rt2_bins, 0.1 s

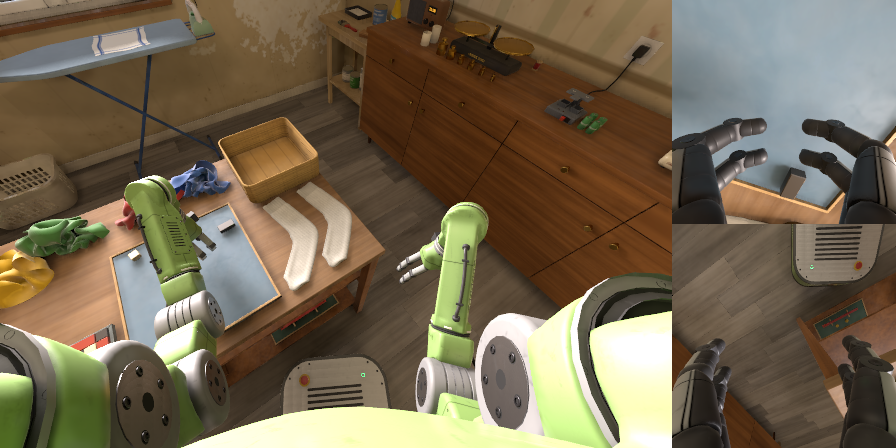R 359 -285 71, 0 0 -100, 0 100 0, 126, tips 18 -74 147, 18 74 147, -18 74 147, -18 -74 147. L 501 390 48, -1 0 -100, 61 79 0, 34, tips 18 25 131, 18 -25 130, -18 -25 130, -18 25 130. Base. Camera 103 -5 746, 55 -4 -84, -8 -100 0

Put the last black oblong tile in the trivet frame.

0 128 128 128 128 128 128 0 128 128 128 128 128 128 128 128 128 128 128 128 144 119 127 128 129 116 187 128 128 128 128 128 128 128 128 128 128 128 128 128 128 128
